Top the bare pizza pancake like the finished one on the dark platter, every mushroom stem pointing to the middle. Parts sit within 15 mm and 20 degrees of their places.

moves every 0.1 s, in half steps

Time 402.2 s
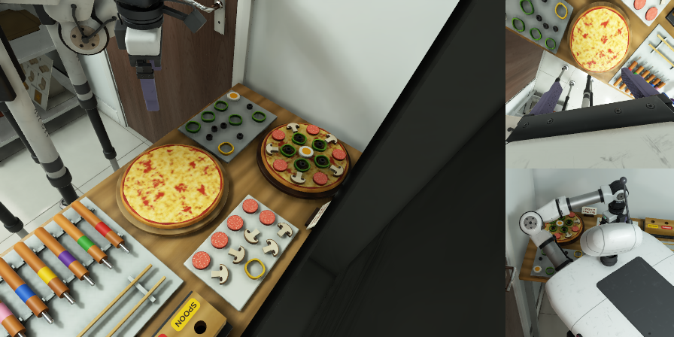C552 R462599371501600500514500401110e484565456

hold
B498498500
B492492500
B485485500
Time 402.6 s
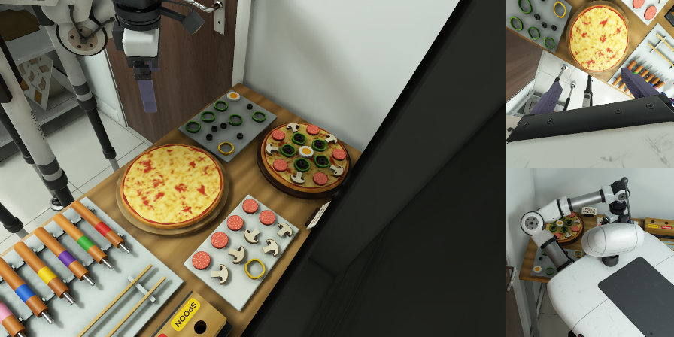C552 R461599369501600500514499401110e483565454

B477477500
B471471500
B466466500
B462463499
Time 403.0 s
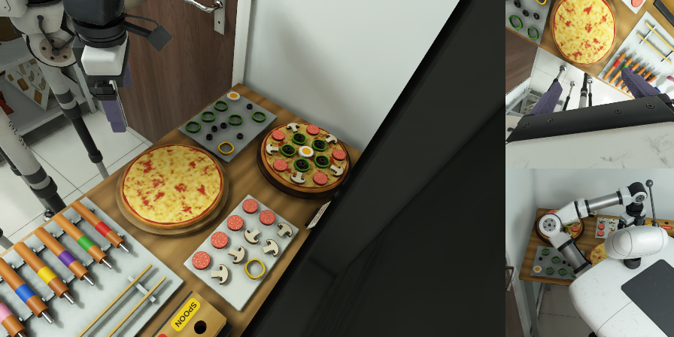C552 R450599354501600500514500401110e473565441

B460461499
B461461500
B462462500
B465465500
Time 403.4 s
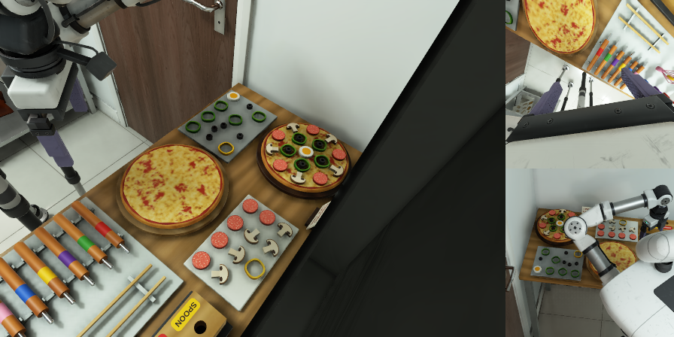C552 R437599337501600500513500401110e459565422

B469470500
B475476500
B482482500
B490489500
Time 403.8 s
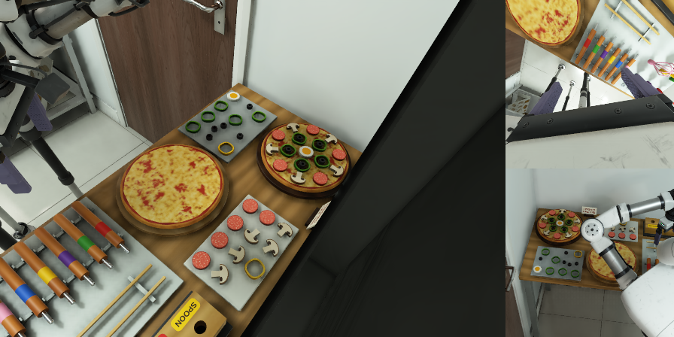C552 R427599324501600500513500401110e449565409

hold
hold
hold
hold
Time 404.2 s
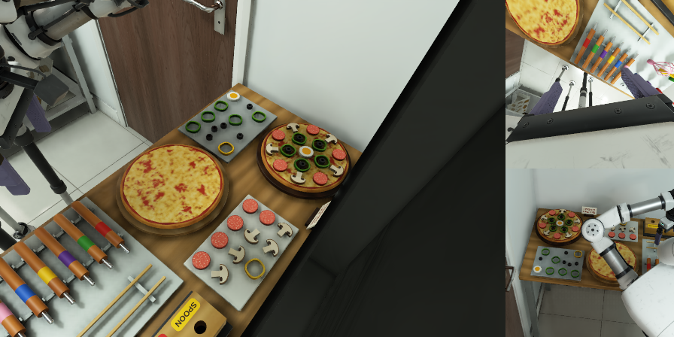C552 R427599323501600500514500401110e449565408

hold
hold
R515508520500496500460
R529516541500490502460
